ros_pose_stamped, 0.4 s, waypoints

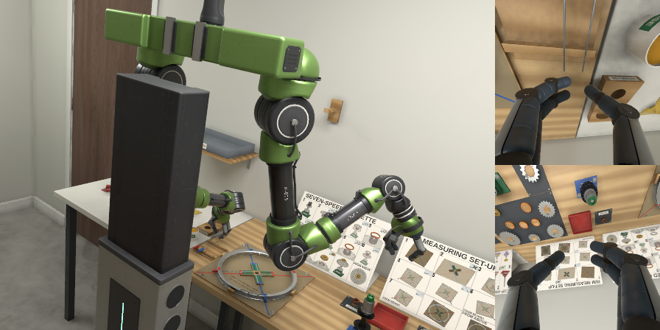R 455 -517 354, 37 -4 -93, 10 99 0, 38, tips 0 -28 145, 12 27 147, -12 27 147. L 557 265 40, 24 14 -96, -4 99 13, 20, tips 0 19 146, 12 -18 146, -12 -18 147. Base. Camera -752 -694 914, 79 52 -31, 59 -80 16
right_pose: {position: {x: 0.4552, y: -0.5166, z: 0.3542}, orientation: {x: 0.051, y: 0.980, z: -0.009, w: 0.190}}
right_gripper: {position: 0.0380}
right_thumb: {thumb_x: 0.0000, thumb_y: -0.0282, thumb_z: 0.1454}
right_index: {index_x: 0.0115, index_y: 0.0267, index_z: 0.1466}
right_middle: {middle_x: -0.0115, middle_y: 0.0272, middle_z: 0.1467}
left_pose: {position: {x: 0.5569, y: 0.2650, z: 0.0397}, orientation: {x: -0.010, y: 0.990, z: 0.068, w: 0.122}}
left_gripper: {position: 0.0196}
left_thumb: {thumb_x: 0.0000, thumb_y: 0.0190, thumb_z: 0.1458}
left_index: {index_x: 0.0115, index_y: -0.0176, index_z: 0.1464}
left_middle: {middle_x: -0.0115, middle_y: -0.0179, middle_z: 0.1465}
base: {forward: 0.0000, left: 0.0000, turn_left: 0.000}

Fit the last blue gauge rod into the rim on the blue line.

right_pose: {position: {x: 0.4547, y: -0.5165, z: 0.3544}, orientation: {x: 0.051, y: 0.980, z: -0.009, w: 0.190}}
right_gripper: {position: 0.0386}
right_thumb: {thumb_x: 0.0000, thumb_y: -0.0284, thumb_z: 0.1454}
right_index: {index_x: 0.0115, index_y: 0.0271, index_z: 0.1466}
right_middle: {middle_x: -0.0115, middle_y: 0.0271, middle_z: 0.1468}
left_pose: {position: {x: 0.4232, y: 0.2466, z: 0.0472}, orientation: {x: -0.009, y: 0.999, z: 0.014, w: 0.031}}
left_thumb: {thumb_x: 0.0000, thumb_y: 0.0196, thumb_z: 0.1458}
left_index: {index_x: 0.0115, index_y: -0.0168, index_z: 0.1463}
left_middle: {middle_x: -0.0115, middle_y: -0.0171, middle_z: 0.1464}
